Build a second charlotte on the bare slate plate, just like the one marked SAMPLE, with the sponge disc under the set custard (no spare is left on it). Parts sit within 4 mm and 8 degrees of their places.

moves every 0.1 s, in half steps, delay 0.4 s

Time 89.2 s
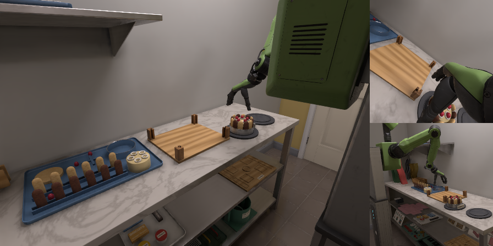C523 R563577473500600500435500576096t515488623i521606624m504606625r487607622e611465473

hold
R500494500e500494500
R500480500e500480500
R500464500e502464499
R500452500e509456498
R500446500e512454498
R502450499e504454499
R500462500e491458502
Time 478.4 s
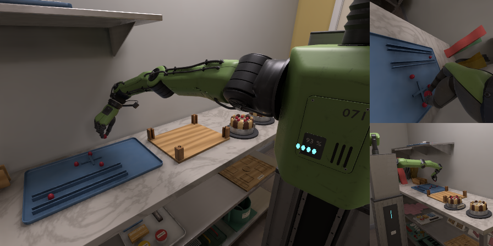C523 R406599450465593515460500408005t516532625i516560626m507544567r490542559e481535422

B465503423
B463503420
R502498499t500506498 B462503420
B462503421
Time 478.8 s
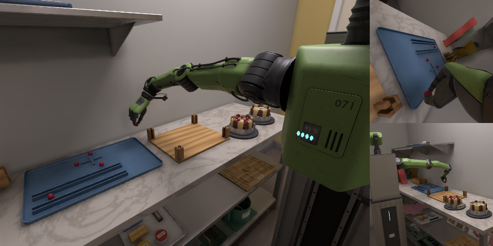C523 R438599485468593521445500416005t516532625i516560626m507544567r490542559e507535444

B463503421
B464503423
B467503428
B469502433
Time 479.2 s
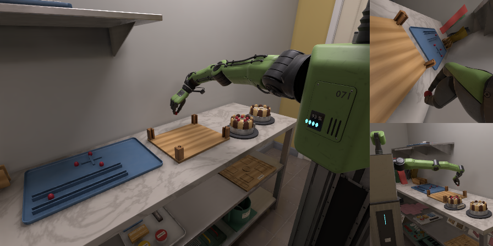C523 R490599523474593527427500432005t516532625i516560626m507544567r490542559e547536466

B472502441
R496498498 B475502448
R496500498 B479501455
B484501466
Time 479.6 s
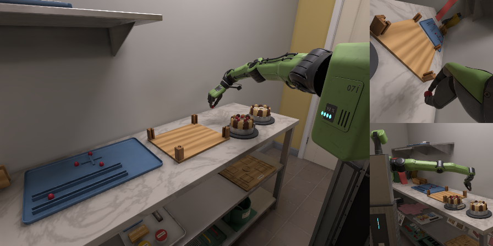C523 R549599546481593533413500450005t516532624i516560626m507544567r490542559e591536478

R494500499 B488501475
B493501484
R494498499
hold
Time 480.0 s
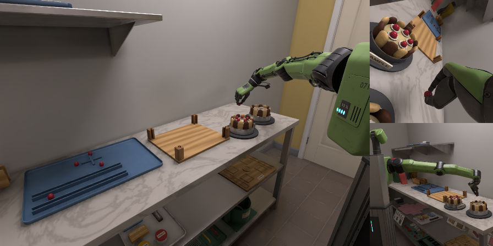C523 R592599554486593535406499465005t516532624i516560626m507544567r490542559e622536480

R494500499
hold
hold
hold
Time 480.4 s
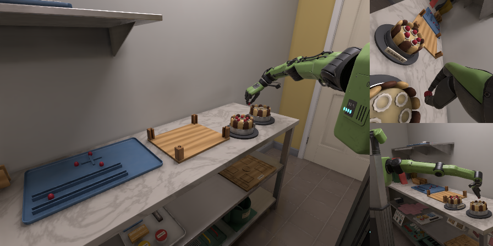C523 R605599555488593536405499470005t516532624i516560626m507544567r490542559e632535480

hold
hold
R500498500
R500490500e500490500
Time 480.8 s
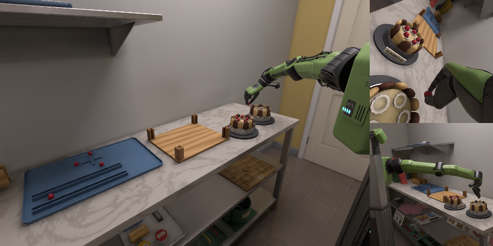C523 R604599555488593536405500470005t516532624i516560626m507544567r490542559e632535480

R499476498e500478500
R499464498e500464500
R500452497e500458500
R500444497e497452500
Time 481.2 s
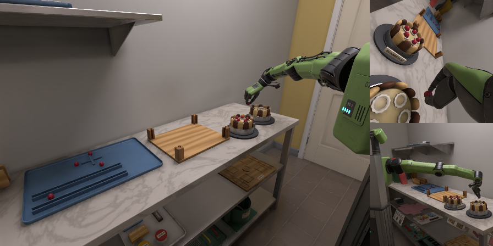C523 R604599555488593536405500470005t516532624i516560626m507544567r490542559e632535480

R499446498e497452500
R499450498e498454501
R500452497e500454500
R500454497e500456500
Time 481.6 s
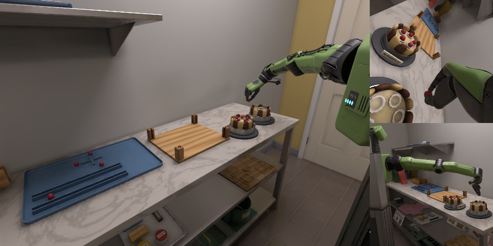C523 R604591555488593536405500470005t516532624i516560626m507544567r490542559e632528480

R500456497e500456500
R500454497e500456500
R500452497e500456500
R499454498e500456500
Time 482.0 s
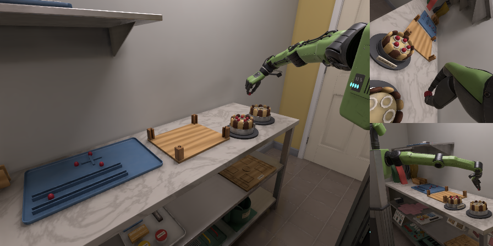C523 R604580555488593535405499469005t516532624i516560626m507544567r490542559e631518480

R499458498e502456499
R500468497e504460499
R502482499
hold
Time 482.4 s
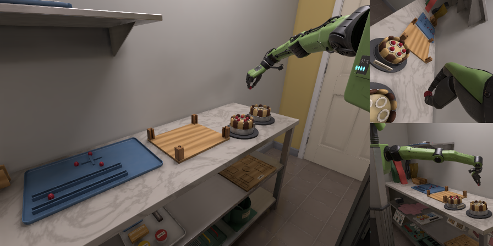C523 R604570555488593535405499469005t516532624i516560626m507544567r490542559e631508480

hold
hold
hold
hold
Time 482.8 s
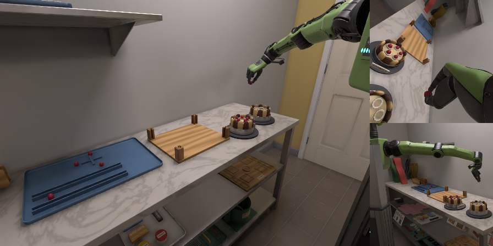C523 R604564555488593536405500470005t516532624i516560626m507544567r490542559e632500480

R504512502499510498500
R507528509497522500500
R514546514496534498500
R519560518498544497500
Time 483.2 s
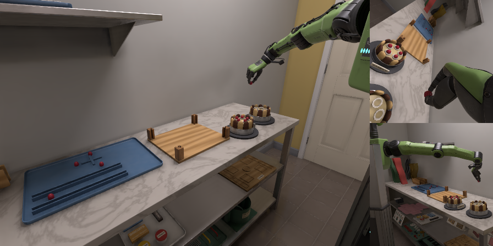C523 R604564555488593536405500470005t516532624i516560626m507544567r490542559e632500480

R524570517498550497500
R527572514499554498500
R529572510502554499500
R528570506504554499500
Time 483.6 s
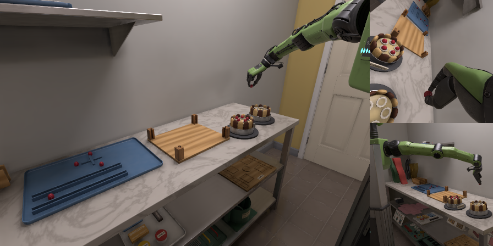C523 R606571558496594535401500488005t516532624i516560626m507544567r490542559e633502479

R526560500506548501500
R520548497506538501500
R515532496504526502500
R509518498503516500500
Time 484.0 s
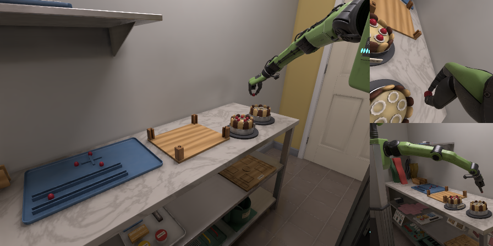C523 R613587560511594533404502527005t516532624i516560626m507544567r490542559e638505478

R503508498
hold
hold
R500498500
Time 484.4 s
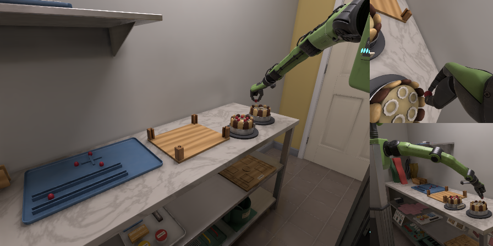C523 R617596560518593532414500550005t516532624i516560626m507544567r490542559e641508477

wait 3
R497498500
hold
Rt500505499i501493498
hold
hold
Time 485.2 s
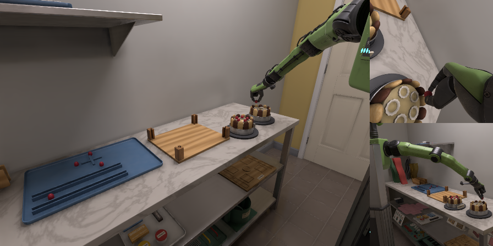C523 R617596559519593532414500552005t516532624i516560626m507544567r490542559e642508476

R500496500
R500488500e500490500
R500482500e502484499
Re503488498
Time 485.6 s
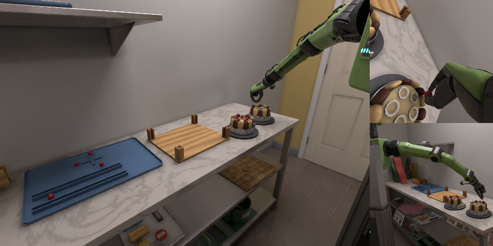C523 R617596559519593532414500552005t516532624i516559626m507544567r490542559e641508476

R500496497
hold
hold
R507502499
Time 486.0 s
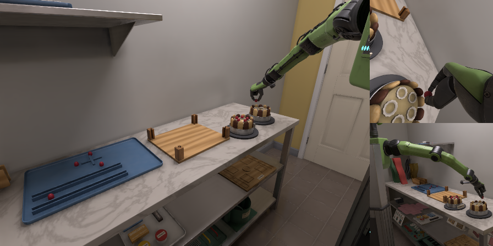C523 R617594560519593532414500552005t515531625i516559626m507544567r490542559e641506477

R516506497
R526512494
R531516493
R532518492
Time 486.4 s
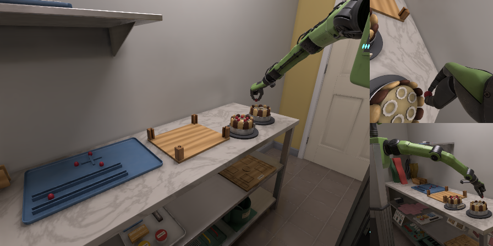C523 R617594560519593532414500552005t515531625i516559626m507544567r490542559e641505477

R529516492
R521512494
R512506496
R506502498
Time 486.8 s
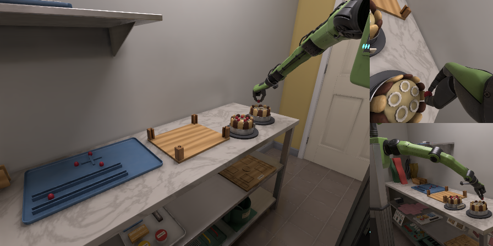C523 R622596559519593532414500552005t515531625i516559626m507544567r490542559e644508475

hold
hold
hold
R502504499
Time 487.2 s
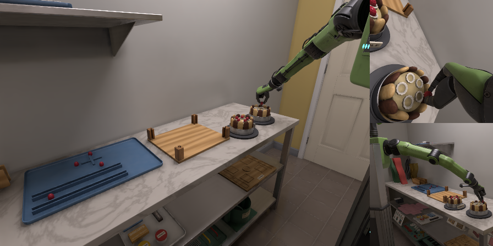C523 R627599558519593532414500552005t515531625i516559626m507544567r490542559e646511474

R500516500e502518499
R500530500e500530500
R498532501e500534500
R498522501e500522500
hold
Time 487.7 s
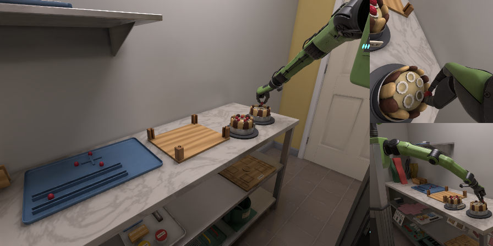C523 R627600558519593532414500552005t515531625i516559626m507544567r490542559e646511474

hold
hold
hold
hold
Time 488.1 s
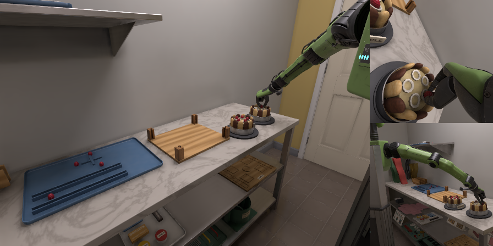C523 R627606558519593532414500552005t515531625i516559626m507544567r490542559e646517474

Rt500504499i500497499
Rt500501500i500499500
Rt500499500i500501500
Rt500497500i500503500
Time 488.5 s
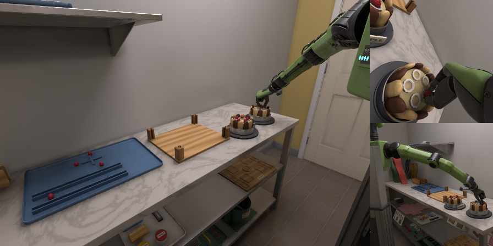C523 R627606558519593532414500552005t515531625i516559626m507544567r490542559e646517474

Rt500496500i500504500
hold
Rt500499500i499503500m500500502r500499503
Rt500501500r500499505
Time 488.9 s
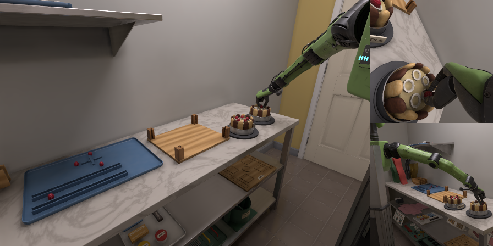C523 R627606558519593532414500552007t515530625i516560626m507544567r490542559e646518474

Rm500500502r500499505
Rm500500502r500500504
Rm500500502r500500502
Rm500500502
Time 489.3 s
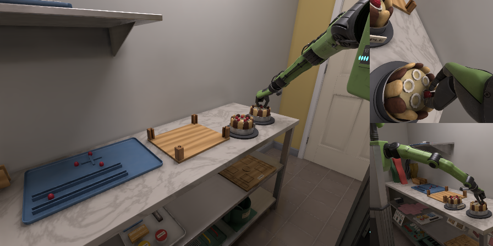C523 R627606558519593532414500552012t515527625i516564626m507544567r490541561e646518474

Rm500500502r500500501
Rm499500502
Rm499500502
R500496500m500500502
R500482500m500500502e500484500
R502468499m500500502e502468499
R500460497e502462499
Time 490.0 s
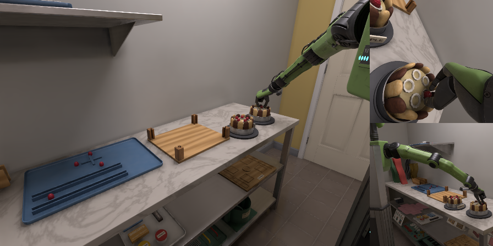C523 R627606558519593532414500552011t515528625i515565626m507544571r490541566e646518474

R500468497e502468499
R499484498e502484499
hold
hold
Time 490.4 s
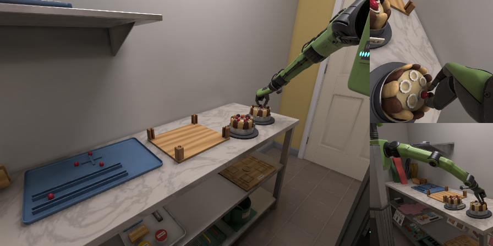C523 R627602558519593532414500552011t515528625i515565626m506543573r490541566e646514474

hold
hold
hold
B502500504
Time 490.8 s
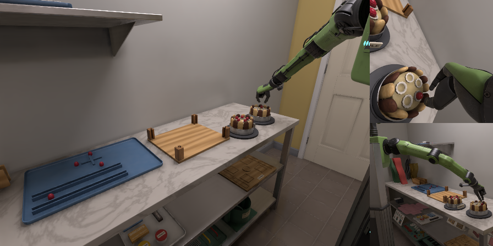C523 R627598558519593532414500552011t515528625i515565626m506543574r490541566e646510474

B505500511
B508500519
B511500525
R494498499 B515500532
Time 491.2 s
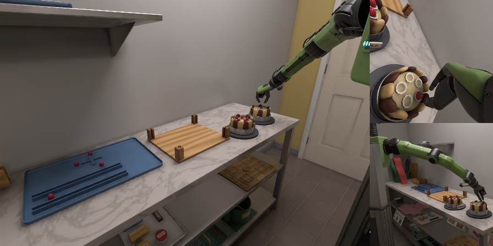C523 R627598558519593532414500552011t515528625i515565626m506543574r490541566e646510474

R496498498 B518500539
B521501545
B523501551
B525501556
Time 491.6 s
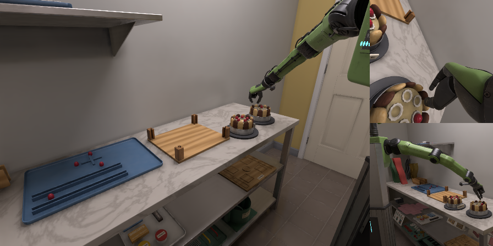C523 R611598558517593533411500546011t515528625i515565626m506543574r490541566e635510475

R498498497 B528501561
R498498497 B529501565
B530501570
R499498498501498502500 B532501575
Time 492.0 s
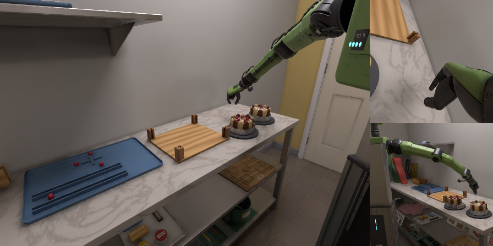C523 R571598553512593535405500532011t515528625i515565626m506543574r490541566e607510475

B533502578
R499500496 B533502580
R499498496 B533502580
B533502579
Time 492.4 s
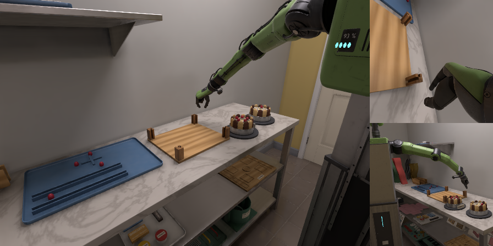C523 R517598536504593537401500512011t515528625i515565626m506543574r490541566e569509468

B532502579
B531502577
B530502574
B529501570
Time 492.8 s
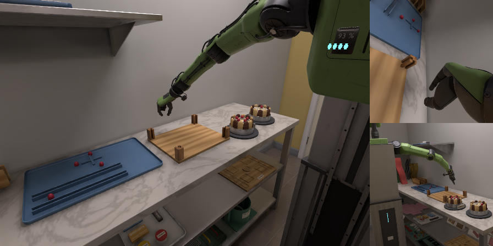C523 R461598503494593537401499486011t515528625i515565626m506543574r490541566e528510450

B527501566
B525501561
B522501556
R504498502 B519501549
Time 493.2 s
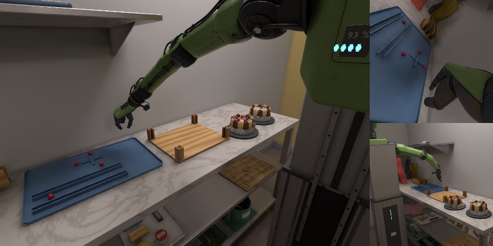C523 R416598460486593534407500463011t515528625i515565626m506543574r490541566e494510424

B516501542
B513500534
R502500503 B510500526
R501500504500500500500 B507500519
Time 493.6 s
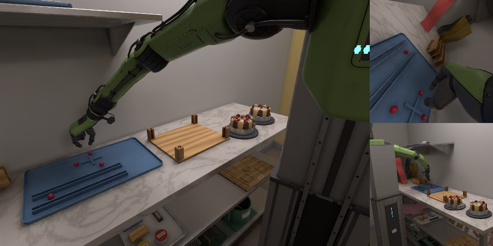C523 R389598419480593531415500447011t515528625i515565626m506543574r490541566e473510398

B503500511
R501500504
hold
hold
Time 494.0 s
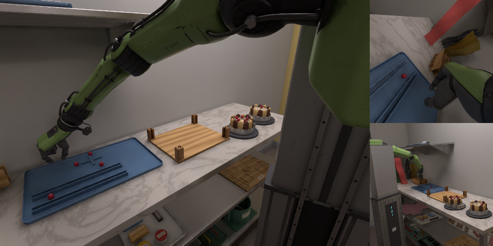C523 R378598396477593529421499439011t515528625i515565626m506543574r490541566e463510383

hold
R499500480500494500500 B500500500
R498502463500486500500t500495500i500505500
R500504449500480500500
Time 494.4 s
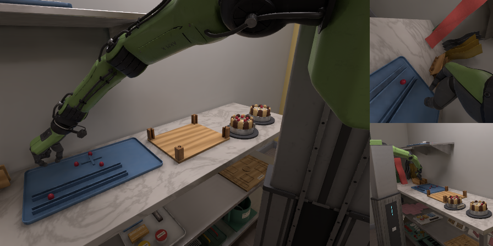C523 R376598392476593529422499438011t515528625i515565626m506543574r490541566e462510380

R501504443500478500500
R501502453500482500500
R502502470500490500500
R502502486500496500500
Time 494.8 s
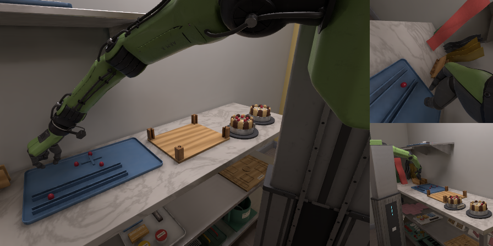C523 R376598388475593528425499434012t515528625i515566626m506543574r490541566e461510380

hold
hold
hold
hold
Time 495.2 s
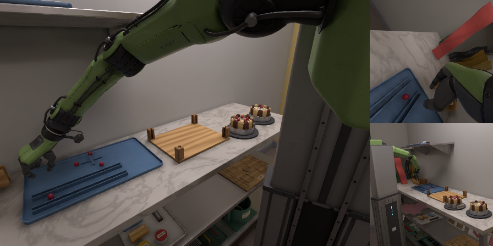C523 R376599379471593525434499425018t515524625i515570626m506543574r490541566e460509379

hold
R501500502
hold
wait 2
R502498499
